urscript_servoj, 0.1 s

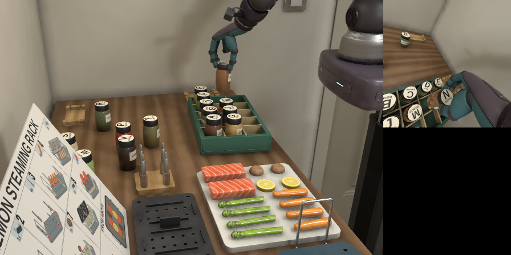R joints 84 35 70 134 77 -47 -68, 393 -187 1051, 0 0 -100, 62 -79 0, 34, tips 15 21 124, 23 70 125, 6 70 126, -11 42 56, -22 41 51. Torso joints 804. Base. Camera 632 997 1408, -11 -90 -43, -99 12 1
servoj([1.4623, 0.6151, 1.2224, 2.3369, 1.3505, -0.8264, -1.1836])
rq_move(165)
set_thumb([0.015, 0.021, 0.124])
set_index([0.023, 0.070, 0.125])
set_middle([0.006, 0.070, 0.126])
set_ring([-0.011, 0.042, 0.056])
set_little([-0.022, 0.041, 0.051])
set_torso([0.804])
set_base([0.000, 0.000, 0.0000])

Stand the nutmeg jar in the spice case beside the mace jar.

servoj([1.4588, 0.6194, 1.2171, 2.3372, 1.3456, -0.8280, -1.1806])
rq_move(205)
set_thumb([0.016, 0.037, 0.121])
set_index([0.022, 0.062, 0.123])
set_middle([0.006, 0.061, 0.123])
set_ring([-0.011, 0.043, 0.056])
set_little([-0.021, 0.041, 0.052])
